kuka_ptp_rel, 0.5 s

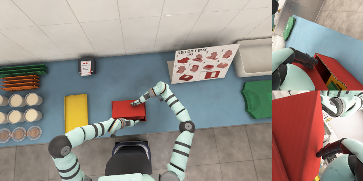R joints 87 48 -78 60 -42 92 38, 566 -79 899, -5 60 -80, -48 68 55, 81, tips 13 -11 103, 18 82 106, 3 90 105. L joints 145 40 -130 120 -26 1 125, 433 -30 915, 26 -2 -97, 7 100 0, 81, tips 13 10 103, 18 -89 104, 3 -89 105. Torso joints 167. Base. Camera 405 -71 1990, 21 0 -98, -4 -100 0

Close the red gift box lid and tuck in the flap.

R: PTP_REL {A1 0.80, A2 -0.40, A3 -0.62, A4 -0.31, A5 -1.34, A6 0.55, A7 -0.78}
R: GRIP(79.3)
R: SET_index({index_x -0.1, index_y 0.1, index_z 0.3})
L: PTP_REL {A1 -0.51, A2 -0.62, A3 -0.46, A4 0.47, A5 0.40, A6 -1.60, A7 0.12}
